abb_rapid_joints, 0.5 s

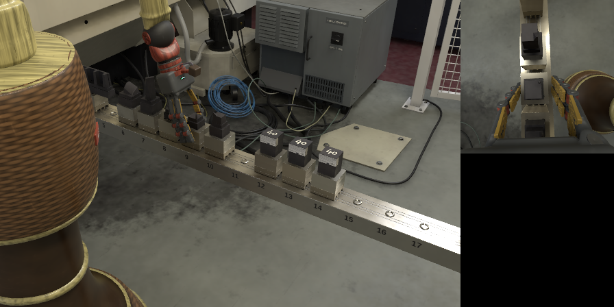R joints -44 36 54 84 -79 22 -16, 430 244 649, 28 -24 -93, -67 -75 -1, 67. Torso joints 244. Base. Camera 344 -998 1378, 13 83 -55, 99 -15 0
MoveAbsJ [-43.7,35.7,54.1,83.6,-79.4,21.7,-16.2], vmax, fine, tool0;
g_MoveTo 66.7;
Set_torso [243.7];
Set_base [0.0,0.0,0.0];

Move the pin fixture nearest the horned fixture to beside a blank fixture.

MoveAbsJ [-43.7,35.6,54.0,83.8,-79.3,21.7,-16.4], vmax, fine, tool0;
g_MoveTo 44.4;
Set_base [0.1,0.2,0.0];
